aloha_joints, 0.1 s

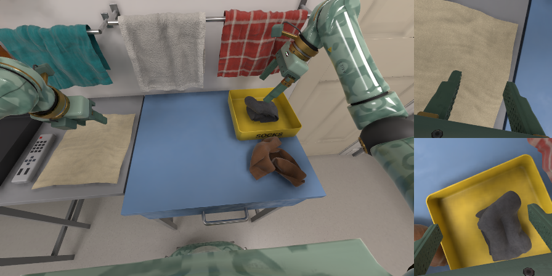R joints 67 34 -29 84 123 -133 2, 584 -235 957, 8 42 -90, 99 -17 0, 105. L joints 69 66 -57 123 92 -101 84, 511 307 925, 43 0 -90, 1 -100 0, 52. Torso joints 259. Base. Head -5 55. Camera 172 -6 1282, 57 -5 -82, -9 -100 0
[1.206, 1.144, -0.995, 2.140, 1.610, -1.764, 1.464, 0.48, 1.175, 0.594, -0.512, 1.465, 2.155, -2.326, 0.028, 0.96, 0.259, 0.000, 0.000, 0.000, -0.087, 0.961]

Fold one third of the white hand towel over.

[1.203, 1.152, -0.993, 2.145, 1.610, -1.757, 1.461, 0.48, 1.176, 0.596, -0.514, 1.473, 2.158, -2.326, 0.035, 0.96, 0.259, -0.002, 0.002, 0.000, -0.087, 0.961]
